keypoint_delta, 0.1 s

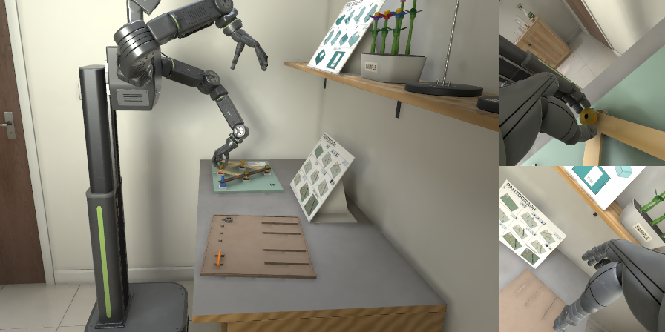R -1 76 1297, 0 100 0, 99 0 11, 81, tips 13 -10 103, 18 89 104, 3 90 105, -11 90 102, -24 88 86. L -125 593 1877, 0 100 1, 100 0 10, 24, tips 12 -21 104, 20 -57 106, 5 -58 105, -9 -36 47, -19 -35 43. Base. Camera 657, 1 30 95, 100 -3 0

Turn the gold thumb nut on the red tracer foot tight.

R500500501499500499499500499 L500500502496500525503500470t500504500i500496500m500496500r500501505l500501504 B500500500
